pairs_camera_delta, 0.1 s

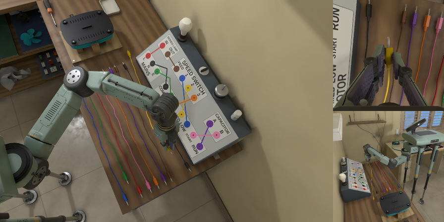R 4 140 924, 3 63 78, -80 48 -36, 13. Base. Camera 1008, 10 -39 -91

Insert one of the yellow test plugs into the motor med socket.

position x=-14 y=-12 z=-9 rotation rx=-3.4 ry=-8.2 rz=-12.7 grip=-5
